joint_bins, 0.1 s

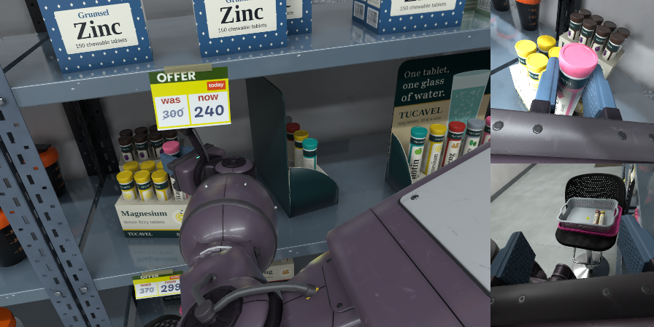R joints 12 36 -38 122 112 -56 107, 328 -21 187, -28 96 -7, 96 28 4, 94. L joints -2 64 -11 96 152 46 97, 549 655 185, 79 60 -10, 60 -80 0, 28. Torso joints 336. Camera -102 579 555, 85 -8 -52, -14 -99 -8

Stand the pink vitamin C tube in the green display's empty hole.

128 128 128 129 128 128 129 255 127 132 130 131 133 130 126 0 127
